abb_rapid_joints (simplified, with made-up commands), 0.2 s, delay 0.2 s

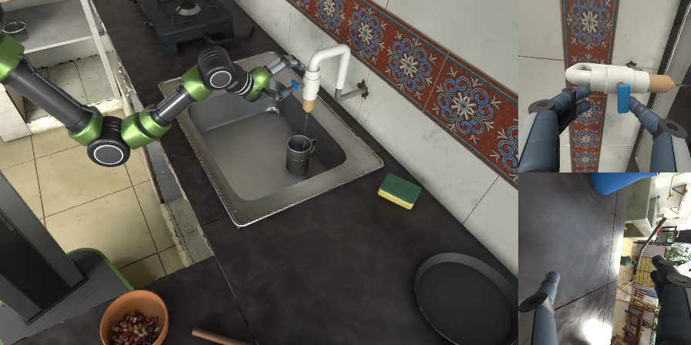R joints 0 16 111 0 -111 0, 665 -220 1037, 82 0 -57, 57 0 82, 126, tips 0 -75 146, 12 74 147, -12 74 147. L joints 54 21 108 -12 -84 13, 430 800 1159, 34 94 -7, -2 -7 -100, 49, tips 0 38 146, 12 -28 147, -12 -28 146. Torso joints 656. Camera 937 120 1740, -45 48 -76, 73 69 0
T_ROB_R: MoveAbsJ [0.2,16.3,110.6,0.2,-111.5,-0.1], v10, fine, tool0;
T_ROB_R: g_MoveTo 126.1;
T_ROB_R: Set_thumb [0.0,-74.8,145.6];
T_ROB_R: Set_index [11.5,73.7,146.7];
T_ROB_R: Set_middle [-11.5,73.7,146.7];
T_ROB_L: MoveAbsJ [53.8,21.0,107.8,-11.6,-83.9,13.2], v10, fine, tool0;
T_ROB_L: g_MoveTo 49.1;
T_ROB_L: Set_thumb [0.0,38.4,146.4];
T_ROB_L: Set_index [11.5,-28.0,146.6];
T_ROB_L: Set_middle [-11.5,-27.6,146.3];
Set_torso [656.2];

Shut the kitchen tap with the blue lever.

T_ROB_R: MoveAbsJ [0.4,16.2,110.5,0.3,-111.3,-0.1], v10, fine, tool0;
T_ROB_R: Set_index [11.5,73.6,146.8];
T_ROB_R: Set_middle [-11.5,73.6,146.8];
T_ROB_L: MoveAbsJ [53.9,21.2,108.4,-12.0,-84.1,12.9], v30, fine, tool0;
T_ROB_L: g_MoveTo 29.7;
T_ROB_L: Set_thumb [0.0,16.3,142.4];
T_ROB_L: Set_index [11.5,-28.7,146.5];
T_ROB_L: Set_middle [-11.5,-28.0,146.3];
